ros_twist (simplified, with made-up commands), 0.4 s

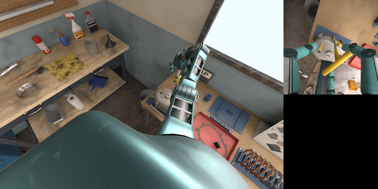R 619 260 283, 1 0 -100, -8 -100 0, 80, tips 0 -47 153, 35 20 151, -50 29 153. Base. Camera 80 50 888, 36 37 -86, 72 -69 0

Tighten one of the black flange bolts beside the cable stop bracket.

twist: {linear: {x: 0.003, y: -0.002, z: 0.001}, angular: {x: 0.01, y: 0.00, z: -0.15}}
gripper: {position: 0.065}
thumb: {thumb_x: 0.000, thumb_y: 0.000, thumb_z: 0.000}
index: {index_x: 0.010, index_y: 0.007, index_z: 0.004}
middle: {middle_x: 0.018, middle_y: -0.011, middle_z: -0.001}
cmd_vel: {linear: {x: 0.000, y: 0.000}, angular: {z: 0.000}}
